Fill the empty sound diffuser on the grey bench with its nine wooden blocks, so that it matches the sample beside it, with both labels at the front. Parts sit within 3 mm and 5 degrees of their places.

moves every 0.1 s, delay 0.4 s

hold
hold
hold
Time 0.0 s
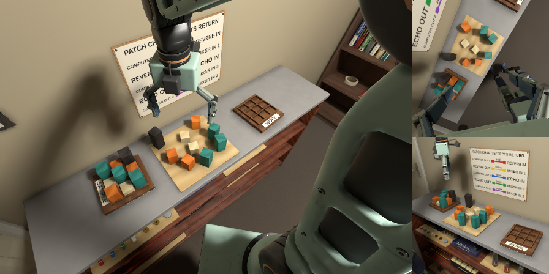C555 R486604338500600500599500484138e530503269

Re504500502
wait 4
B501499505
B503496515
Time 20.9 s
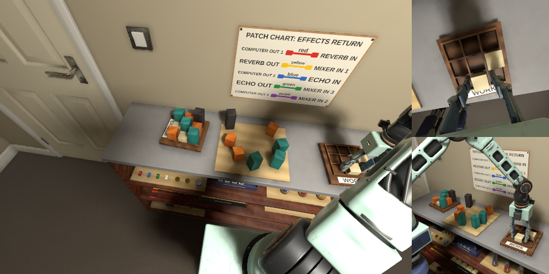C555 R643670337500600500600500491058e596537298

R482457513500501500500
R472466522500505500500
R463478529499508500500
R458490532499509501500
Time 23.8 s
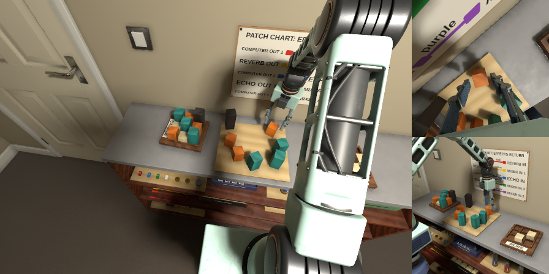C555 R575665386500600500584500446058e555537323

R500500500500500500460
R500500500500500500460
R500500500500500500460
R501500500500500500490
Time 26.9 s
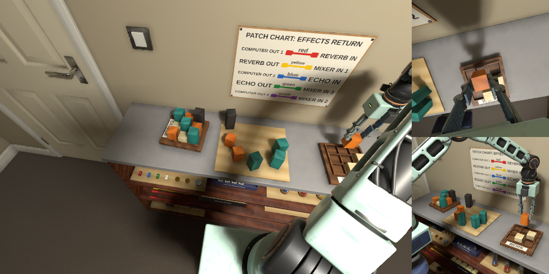C555 R644652360500600500599500490039e592539305

R500512501
R500523502
R500524502
R500517501
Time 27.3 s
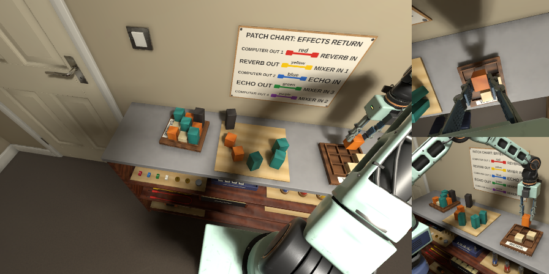C555 R645652360500600500600500491039e593539305

R500513500
R500511500
R500507500
hold
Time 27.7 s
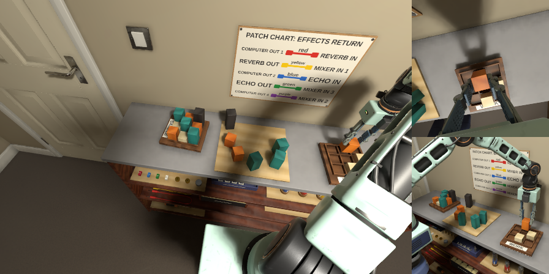C555 R645660360500600500600500490039e594543307

hold
R500501500500500500519
hold
R500501500
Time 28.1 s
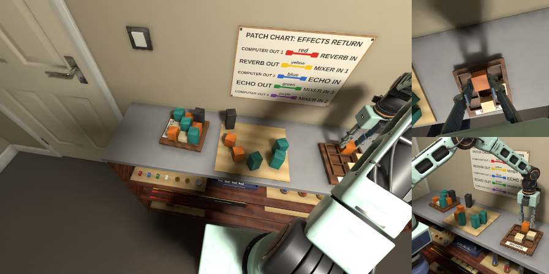C554 R645664360500600500600500490039e595545308

hold
hold
hold
hold
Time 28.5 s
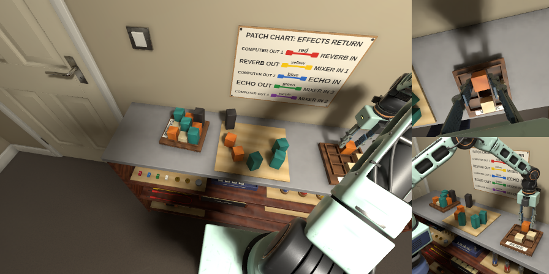C555 R645664360500600500600500490050e595545308

hold
R500488500
R499474500
R493461500
R485456499
R471464499500498501500
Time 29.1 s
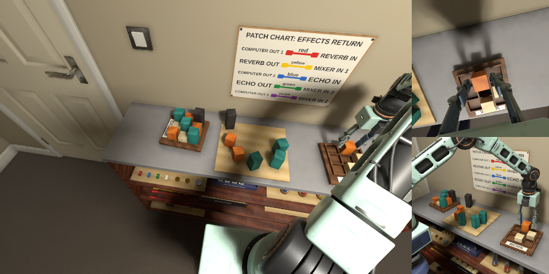C555 R645664360500600500600500490058e595545308

R458474499499497501500
R451487498499497500500
R448495498500496500500
R447501498500496501500
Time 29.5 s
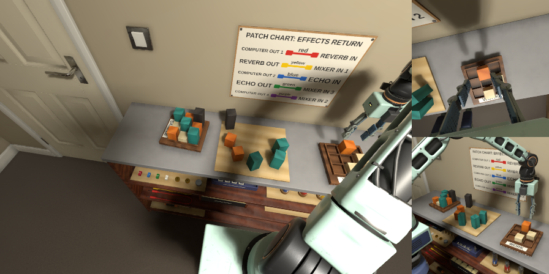C555 R641647360501600501600499491058e590536304

R447504498499496501500
R449506498499497501500
R448506498500497501500
R449506497500496500500
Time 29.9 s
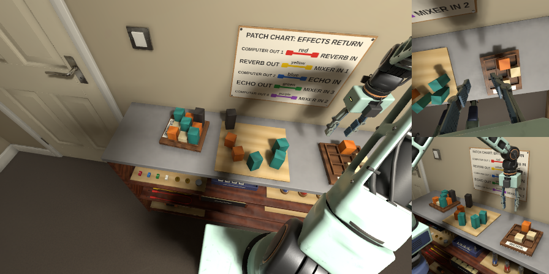C555 R619642359501600501600499496058e578524300

R447506497499496500500
R448506498499497501500
R447506498500497501500
R448506498500496501500
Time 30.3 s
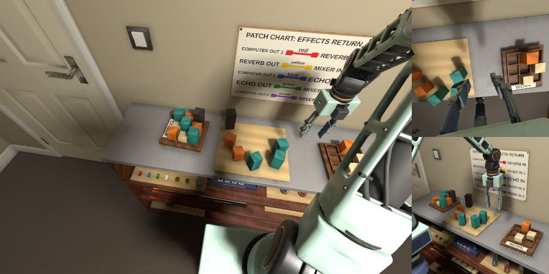C555 R595645357500600501600500502058e568518298

R448506497500496500500
R449506498500496500500
R448506498500496501500
R448508498500497501500
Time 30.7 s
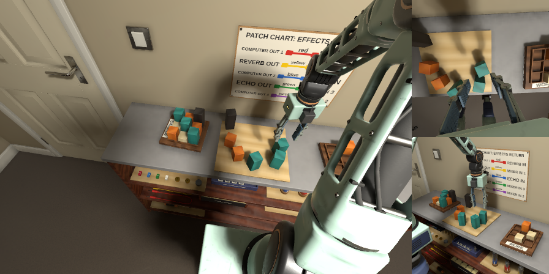C555 R572648356500600500600500507058e558515297

R449509497500497501500
R460510498500497500500
R473511498
R485508499
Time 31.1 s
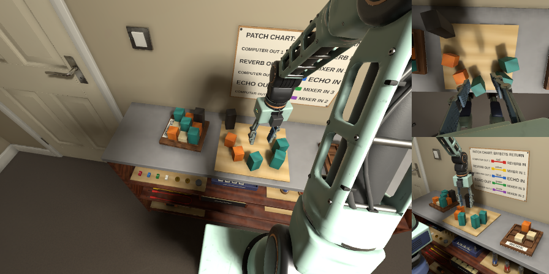C555 R549650354500600500599500513058e549513298

hold
hold
hold
R501508500500499501500
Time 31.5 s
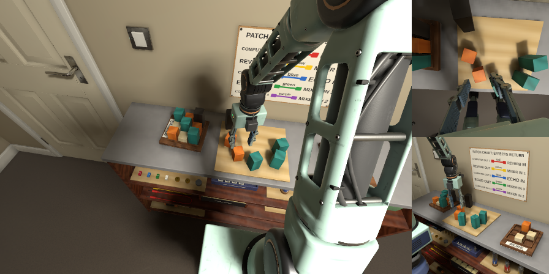C555 R534655353501600500599499516058e541515301

R501518500499498501500
R501525500
R501526500
R500520499
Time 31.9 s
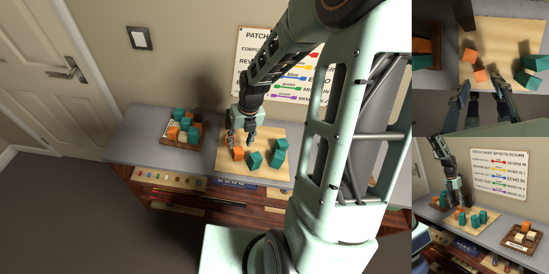C555 R533655353500600501599500516058e541515302

R500512500
hold
R500501500
R500500499501499500460
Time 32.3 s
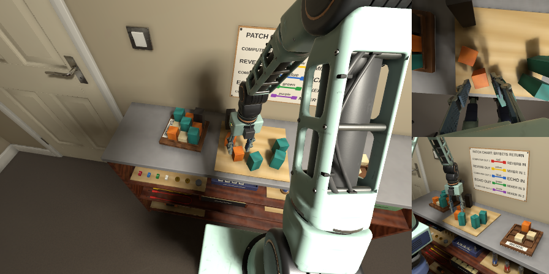C555 R534666353499600499598501518058e541520309

R500500499500499500460
R500500500500500500460
R500500501500501500460
R500500500500500500460
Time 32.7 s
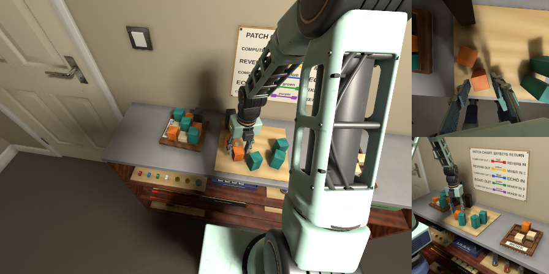C555 R534668353499600500598501518058e541522311

hold
hold
hold
R500489500
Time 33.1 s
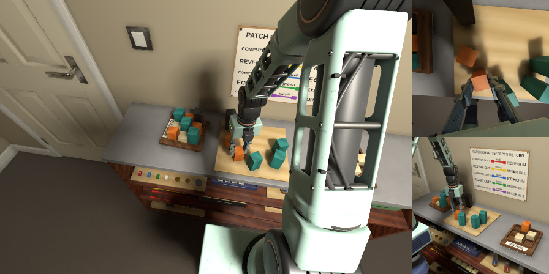C555 R534668353499600500598501518039e541522311

R500477500
R500463500
R502454500
R509452499500501500500
R518455499
